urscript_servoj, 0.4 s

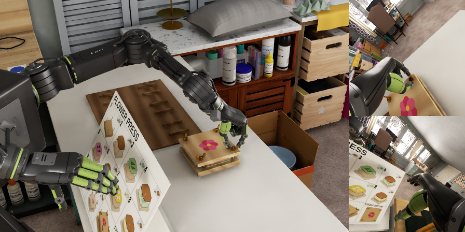R joints 139 58 -114 129 72 -43 57, 450 -117 267, 36 21 -91, 78 46 42, 96, tips 15 -12 123, 21 106 124, 4 107 125, -13 107 122, -28 105 102. L joints 104 58 -108 90 60 -73 78, 570 408 72, 0 1 -100, -77 -64 0, 6, tips 18 -32 125, 21 -62 126, 7 -44 74, -10 -40 66, -21 -39 59. Torso joints 304. Base. Camera 918 -631 870, -39 75 -54, 90 44 -4
servoj([2.4180, 1.0181, -1.9977, 2.2553, 1.2631, -0.7509, 0.9873]) # right
rq_move(0) # right
set_thumb([0.015, -0.012, 0.123]) # right
set_index([0.021, 0.106, 0.124]) # right
set_middle([0.004, 0.107, 0.125]) # right
set_ring([-0.013, 0.107, 0.122]) # right
set_little([-0.028, 0.105, 0.102]) # right
servoj([1.8075, 1.0188, -1.8910, 1.5718, 1.0555, -1.2724, 1.3576]) # left
rq_move(238) # left
set_thumb([0.018, -0.032, 0.125]) # left
set_index([0.021, -0.062, 0.126]) # left
set_middle([0.007, -0.044, 0.074]) # left
set_ring([-0.010, -0.040, 0.066]) # left
set_little([-0.021, -0.039, 0.059]) # left
set_torso([0.304])
set_base([0.000, 0.000, 0.0000])

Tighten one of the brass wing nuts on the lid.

servoj([2.4178, 1.0179, -1.9979, 2.2543, 1.2638, -0.7506, 0.9866]) # right
set_thumb([0.014, -0.012, 0.123]) # right
set_middle([0.004, 0.106, 0.125]) # right
set_little([-0.029, 0.105, 0.102]) # right
servoj([1.8002, 1.0266, -1.8915, 1.5794, 1.0532, -1.2491, 1.3348]) # left
rq_move(255) # left
set_thumb([0.008, -0.037, 0.121]) # left
set_index([0.021, -0.055, 0.124]) # left
set_little([-0.021, -0.039, 0.060]) # left
set_base([0.000, 0.000, -0.0001])
